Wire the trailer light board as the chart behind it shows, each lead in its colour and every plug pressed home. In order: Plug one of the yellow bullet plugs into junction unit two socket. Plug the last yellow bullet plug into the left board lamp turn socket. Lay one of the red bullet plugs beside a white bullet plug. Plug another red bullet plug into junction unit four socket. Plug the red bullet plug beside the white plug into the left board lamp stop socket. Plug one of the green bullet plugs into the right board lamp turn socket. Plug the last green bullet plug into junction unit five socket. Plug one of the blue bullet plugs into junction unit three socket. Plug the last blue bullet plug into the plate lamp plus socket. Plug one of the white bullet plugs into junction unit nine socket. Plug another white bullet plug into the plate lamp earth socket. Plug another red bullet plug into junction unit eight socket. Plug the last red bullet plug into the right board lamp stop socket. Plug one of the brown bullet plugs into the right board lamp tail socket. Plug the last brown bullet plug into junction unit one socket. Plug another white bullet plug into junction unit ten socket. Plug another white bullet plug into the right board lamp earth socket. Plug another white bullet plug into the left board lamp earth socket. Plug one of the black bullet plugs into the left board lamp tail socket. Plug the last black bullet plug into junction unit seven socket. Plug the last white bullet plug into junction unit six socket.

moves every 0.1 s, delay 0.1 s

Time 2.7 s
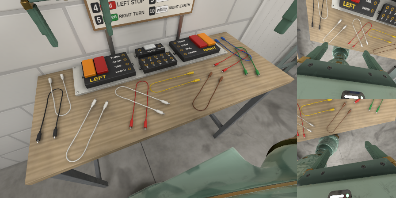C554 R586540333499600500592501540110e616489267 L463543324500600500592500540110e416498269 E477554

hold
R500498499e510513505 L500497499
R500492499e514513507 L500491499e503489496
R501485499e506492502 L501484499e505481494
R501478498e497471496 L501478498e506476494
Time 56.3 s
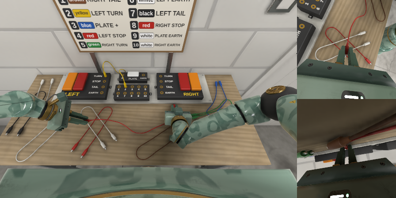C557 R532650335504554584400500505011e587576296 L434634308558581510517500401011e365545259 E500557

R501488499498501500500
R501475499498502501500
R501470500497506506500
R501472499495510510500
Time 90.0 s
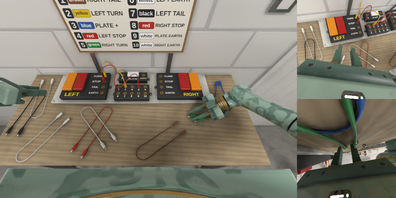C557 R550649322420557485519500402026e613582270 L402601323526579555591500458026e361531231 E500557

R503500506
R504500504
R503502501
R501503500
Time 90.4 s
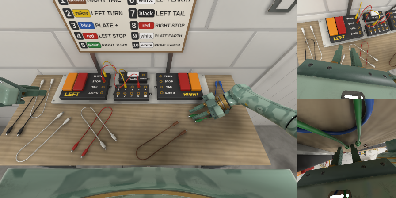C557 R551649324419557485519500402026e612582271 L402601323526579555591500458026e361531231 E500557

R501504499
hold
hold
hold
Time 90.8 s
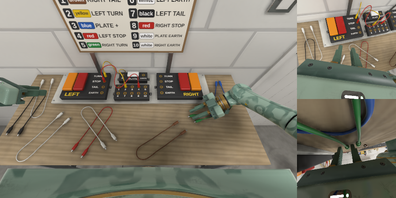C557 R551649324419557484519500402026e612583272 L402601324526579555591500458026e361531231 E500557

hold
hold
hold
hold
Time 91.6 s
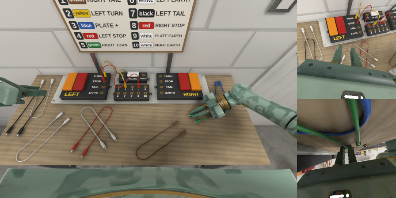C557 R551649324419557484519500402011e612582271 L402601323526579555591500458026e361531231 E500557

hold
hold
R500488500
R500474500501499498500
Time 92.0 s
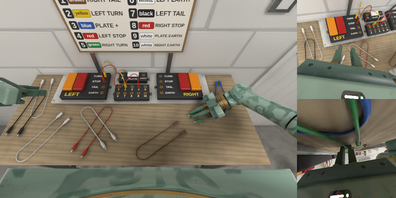C557 R552647324420557484519500402011e613581271 L402601323526579555591500458026e361531230 E500557

R500464502505496494500
R499462504509493490500
R496467508510492488500
R493473512510492488500
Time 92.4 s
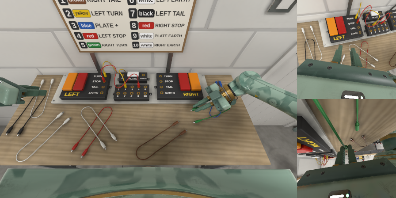C557 R551632326430570485528508404011e619572272 L402601323526579555591500458026e361531231 E500557

R490479515511491488500
R489485517511491488500
R488489519510492487500
R488492519510492487500
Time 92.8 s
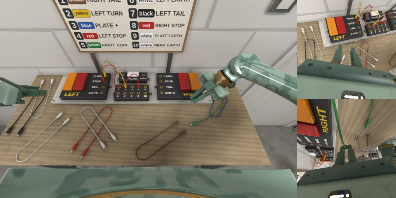C557 R547625332444582489541516410011e617568277 L402601323526579555591500458026e361531230 E500557

R488495519511492488500
R487497520511492488500
R487498520511492487500
R488499520511492487500
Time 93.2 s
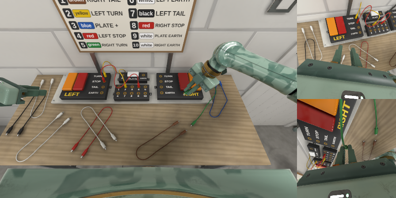C557 R540624341464593498557521421011e608566289 L402601323526579555591500458026e361531230 E500557

R488499520511492487500
R488499520511492487500
R488498520511492488500
R488498519511492488500
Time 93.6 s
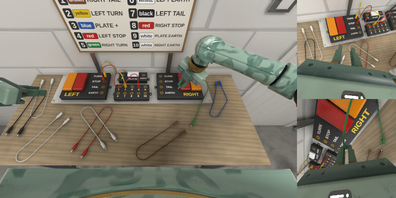C557 R535623350482598511570521432011e599565296 L402601323526579555591500458026e361531230 E500557

R487498520511492487500
R487497521511492487500
R486497521510492488500
R485497522510491488500
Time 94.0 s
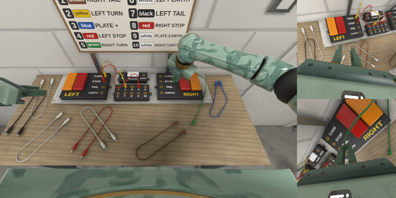C557 R530623358497597523580516443011e590564301 L402601323526579555591500458026e361531230 E500557

R484497523511491487500
R484498524512492487500
R482501526511492488500
R481506527510492488500
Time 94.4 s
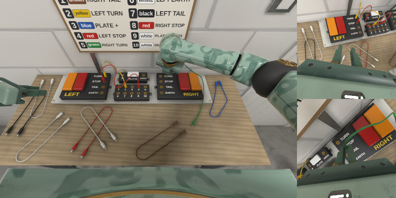C557 R521623371512590541590507458011e573564307 L402601323526579555591500458026e361531230 E500557

R483515523509493490500
R487523517508494492500
R494523509
R498518502
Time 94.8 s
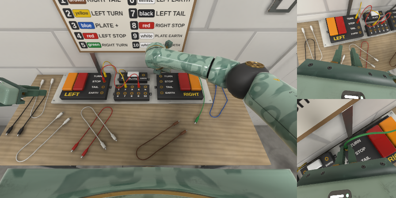C557 R516631379519583552594500465011e560567307 L402601323526579555591500458026e361531230 E500557

R500511499
R500504499500500500500e499499501
Re500497501
hold
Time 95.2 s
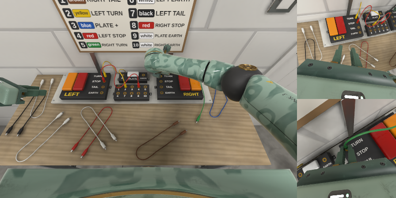C557 R515634378519583552594500465011e559568306 L402601323526579555591500458026e361531230 E500557

hold
hold
hold
R500504499
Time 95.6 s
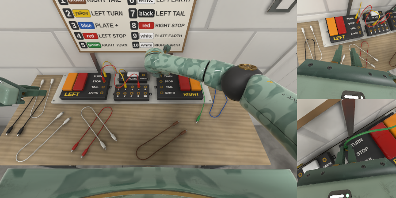C557 R515634378519583552594500465011e559568306 L402601323526579555591500458026e361531230 E500557

R499508499
R499508499
R500508500
R500510500
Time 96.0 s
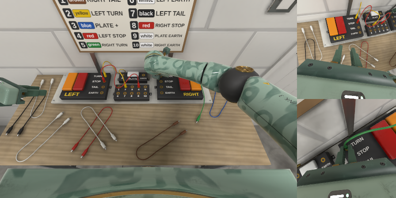C557 R515638378519583552594500465011e557569306 L402601323526579555591500458026e361531230 E500557

R500512499
R501515499
R501517499
R501516499
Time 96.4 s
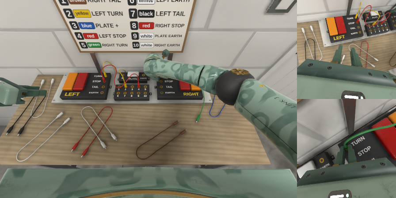C557 R515640379520582554594500465011e556571306 L402601324526579556591500458026e361531231 E500557

hold
hold
R501506499
R501500499
R501498499
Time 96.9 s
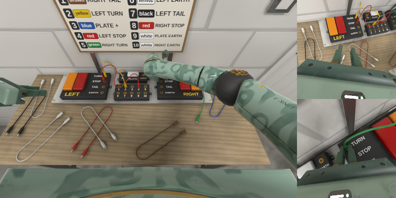C557 R515640379520583553594500465011e556571305 L402601323526579555591499458026e361531231 E500557

hold
hold
hold
R501498499500500500515
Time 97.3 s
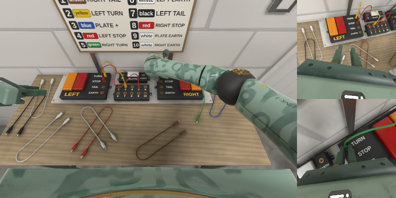C557 R515640378519583552594500465011e557571305 L402601323526579555591499458026e361531230 E500557

hold
hold
hold
hold
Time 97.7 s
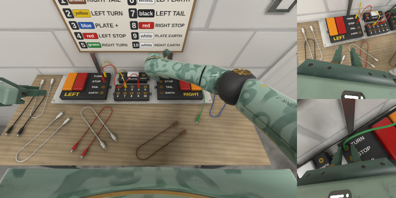C557 R515639378519583552594500465026e557570305 L402601323526579555591500458026e361531231 E500557

hold
hold
R498489494
R496477488e514490505
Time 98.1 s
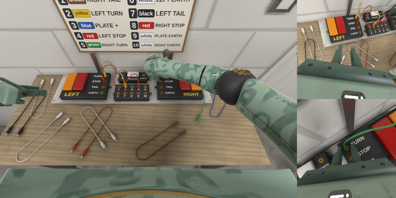C557 R515638377519583552594500465026e558570305 L402601323526579555591499458026e361531230 E500557

R496467481498500501500
R498462475495501502500
R504467471490502504500
R511476468486502506500
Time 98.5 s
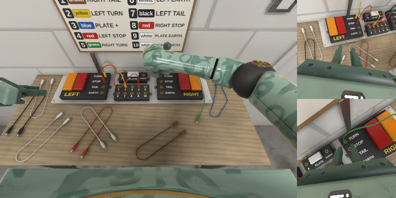C557 R514623367516588545594501465026e568564307 L402601323526579555591499458026e361531230 E500557

R517486468484502508500
R521494470483503508500
R521501473483503507500
R521504475483502507500
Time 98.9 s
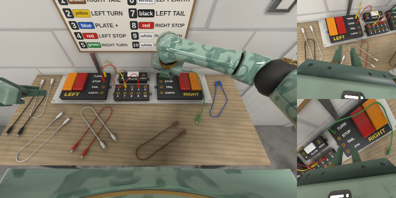C557 R522619355507597523592503461026e581563305 L402601323526579555591499458026e361531230 E500557

R520506477483502508500
R520507478483503508500
R521507479483503507500
R520507479484502507500
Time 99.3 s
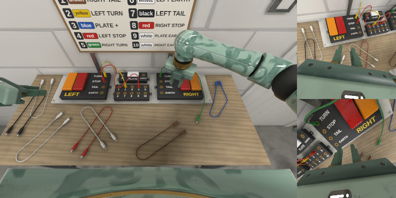C557 R531621345496600498591503458026e590563302 L402601323526579555591500458026e361531230 E500557

R519506479484502508500
R519506479484502508500
R520506479484502507500
R520505480484503507500
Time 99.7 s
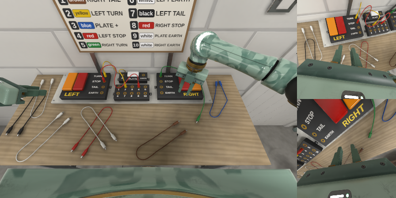C557 R540624336484595475589503454026e598565297 L402601323526579555591500458026e361531230 E500557

R520505479484503507500
R521507478484502507500
R522510478484502508500
R522512478485502508500
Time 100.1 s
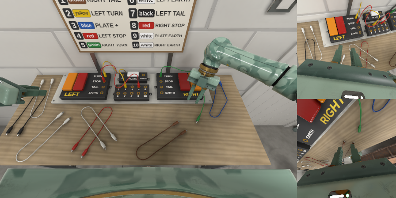C557 R548627328473586457587502451026e602566294 L402601323526579555591500458026e361531230 E500557

R522518478485502507500
R520523480487501506500
R514522487491501504500
R506516494
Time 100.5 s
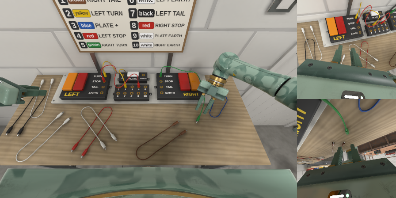C557 R557636319463571440585501448026e603571290 L402601323526579555591500458026e361531230 E500557

R502510497
R501504499
hold
hold
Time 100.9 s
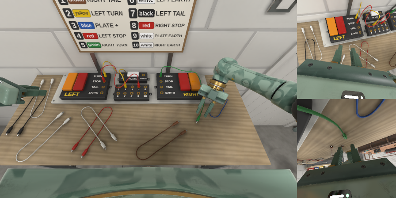C557 R558639319463571440585500448026e603573289 L402601323526579555591500458026e361531230 E500557

R501511498502499499500
R502521496504499498500
R501523497503500498500
R501520499502500498500
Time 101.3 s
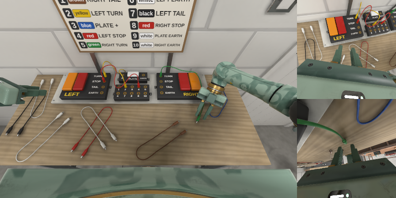C557 R558645318465574442586500449026e602575288 L402601323526579555591500458026e361531230 E500557

R500515499
R500510499
R500506499
hold
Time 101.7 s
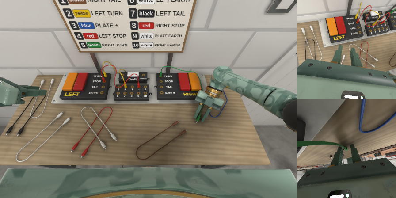C557 R559650318465575443586501449026e600578289 L402601324526579555591500458026e361531231 E500557

hold
R500504499500500499475
R500502499
hold
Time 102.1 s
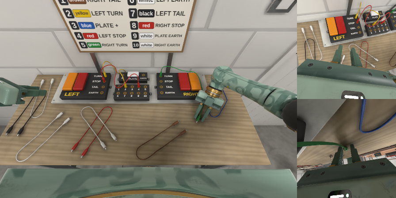C557 R558650318465574443586501449011e600577288 L402601323526579555591499458026e361531231 E500557

hold
hold
hold
hold
R502487498
